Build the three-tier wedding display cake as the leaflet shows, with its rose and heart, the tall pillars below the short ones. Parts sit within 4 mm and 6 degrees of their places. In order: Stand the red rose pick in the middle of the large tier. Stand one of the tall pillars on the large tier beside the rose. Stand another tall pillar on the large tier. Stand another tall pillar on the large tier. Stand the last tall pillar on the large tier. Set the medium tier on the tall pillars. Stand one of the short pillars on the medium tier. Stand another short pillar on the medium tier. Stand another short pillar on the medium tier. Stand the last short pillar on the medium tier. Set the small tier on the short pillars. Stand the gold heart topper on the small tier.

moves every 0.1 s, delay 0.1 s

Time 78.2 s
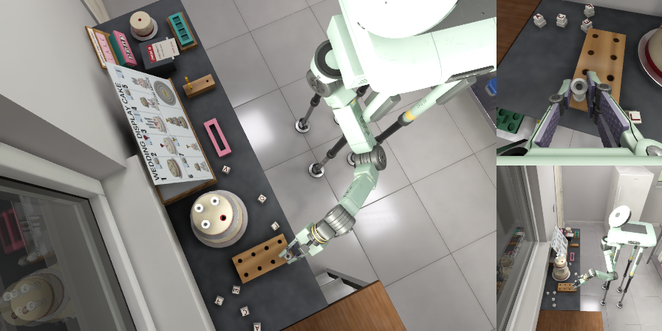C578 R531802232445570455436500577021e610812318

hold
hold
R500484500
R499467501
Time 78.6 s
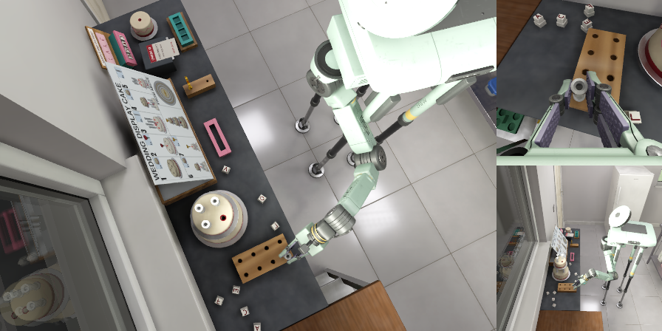C578 R531801232445570455436500577021e610812318

R495453504
R488449507
R479450512
R472454516
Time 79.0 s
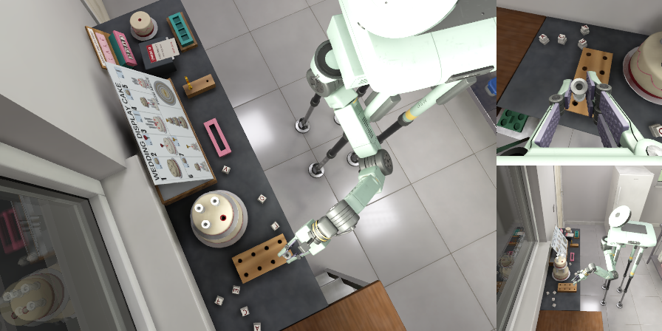C578 R528782234445570455436500577021e610801311

R468457518
R466458520
R465459520
R464459521
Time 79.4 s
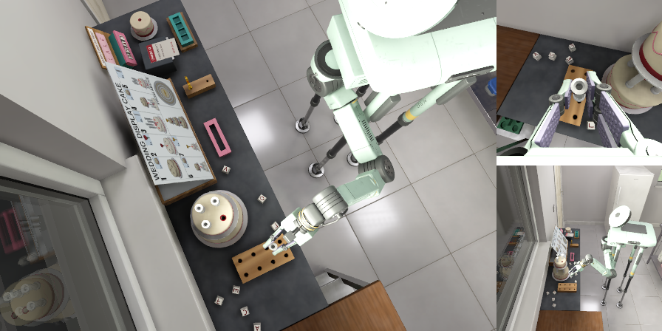C578 R515764242445570455436500577021e605787302

R464460520
R463461521
R461462521
R461464521499500500500
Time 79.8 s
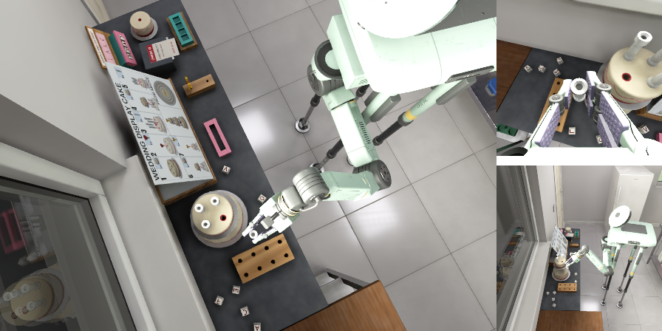C578 R499748251445570455436500577021e596772294

R460467522
R460472522
R468492518
R479510511
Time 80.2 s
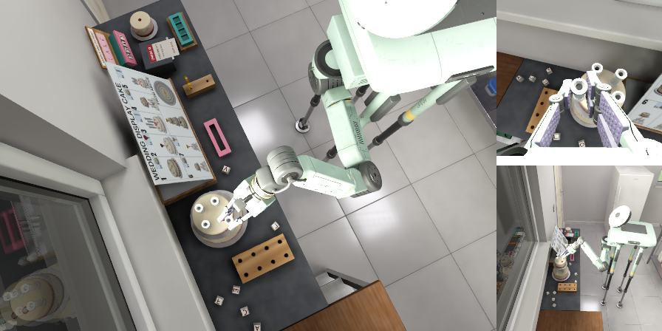C578 R483735259446570454436501577021e582757289

R489513505
hold
hold
R501500500
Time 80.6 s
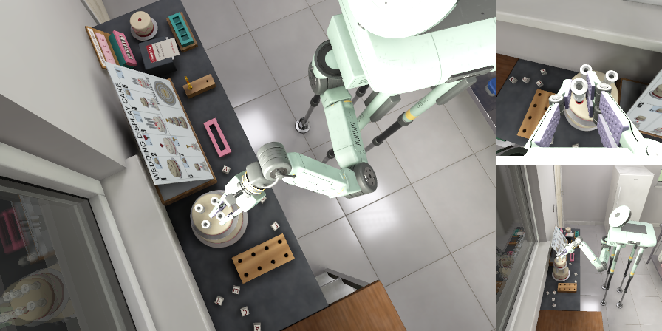C578 R479739262445570454436501577021e579757289

R501501500
R500505500
R500509500
R500515500e501514499
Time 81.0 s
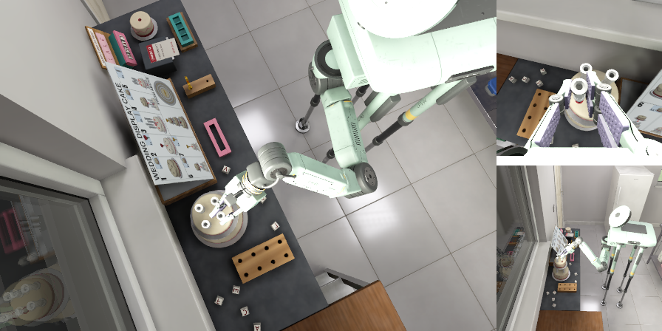C578 R479740262445570454436501577021e579758289

R500520500
R500521500
R500518499
R500510500
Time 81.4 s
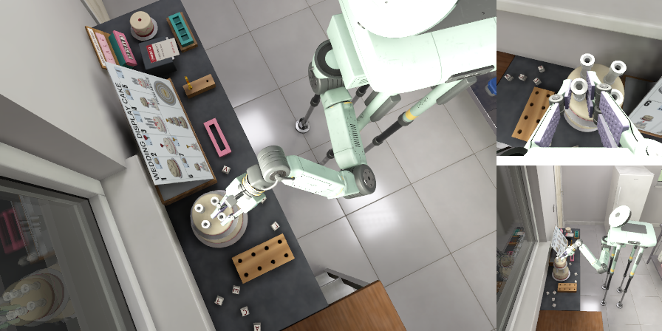C578 R479748262445570454436501577021e580764289

hold
hold
R500501500500500500510
hold
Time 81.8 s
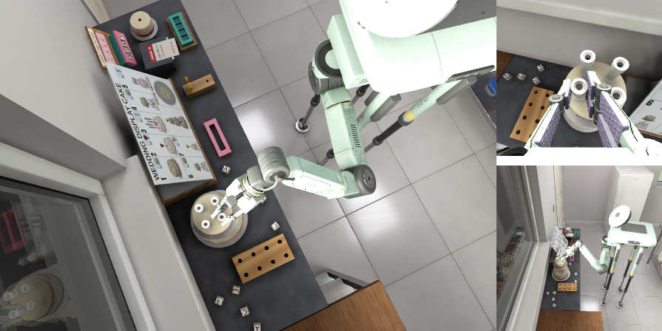C578 R479749262445570454436500577021e581766289

hold
hold
R500497500500500500509
R500484500
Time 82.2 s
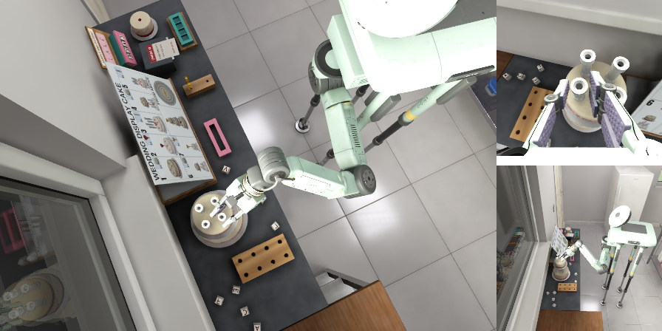C578 R479750262445570454436500577032e581766289

R499468503500501500540
R496457513500502500540
R491458524500502500540
R485470538500503500540e489466502
